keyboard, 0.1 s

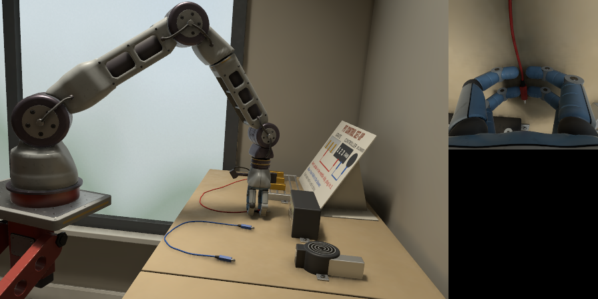R 122 406 1101, -2 100 -1, -1 1 100, 10, tips 19 -14 131, 18 12 130, -18 14 130, -18 -13 130. Base. Camera 403, 1 19 98, 100 -6 0

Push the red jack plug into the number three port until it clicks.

> x8 thumb 0 2 0 index 0 -1 0 ring 0 -3 0
